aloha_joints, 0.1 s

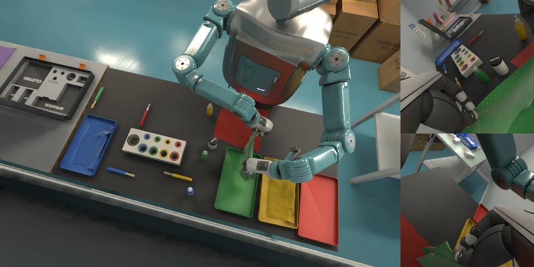R joints 88 4 -80 91 94 -65 -24, 379 132 178, 0 0 -100, -29 96 0, 0, tips 15 36 124, 21 46 124, 5 46 125. L joints 67 37 -41 87 84 -85 -36, 544 182 177, 0 0 -100, -28 96 0, 0, tips 18 -47 122, 21 -61 123, 4 -46 125. Torso joints 283. Base. Camera 816 93 1003, -34 -19 -92, -52 85 2
[1.171, 0.645, -0.719, 1.525, 1.473, -1.490, -0.629, 0.00, 0.018, -0.047, 0.122, 0.021, -0.061, 0.123, 0.004, -0.046, 0.125, 1.540, 0.078, -1.396, 1.595, 1.640, -1.132, -0.410, 0.00, 0.015, 0.036, 0.124, 0.021, 0.046, 0.124, 0.005, 0.046, 0.125, 0.283, 0.000, 0.000, 0.000]

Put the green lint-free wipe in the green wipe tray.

[1.173, 0.645, -0.717, 1.514, 1.476, -1.492, -0.639, 0.00, 0.017, -0.057, 0.117, 0.021, -0.056, 0.122, 0.004, -0.040, 0.122, 1.541, 0.069, -1.396, 1.579, 1.641, -1.133, -0.417, 0.00, 0.017, 0.054, 0.118, 0.020, 0.035, 0.119, 0.005, 0.041, 0.122, 0.283, 0.000, 0.000, 0.000]
